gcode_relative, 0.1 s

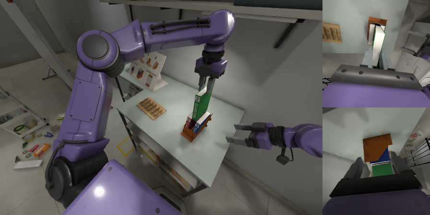R 494 -101 972, 17 68 -71, -97 24 1, 80. L 532 80 1111, -3 -12 -99, -24 -96 13, 23. Base. Camera 118 43 1396, 58 36 -73, 53 -85 0

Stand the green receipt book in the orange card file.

T2 G91 G1 X0.4 Y1.5 Z-1.9 A-0.2 B0.2 C0.0 S1.4
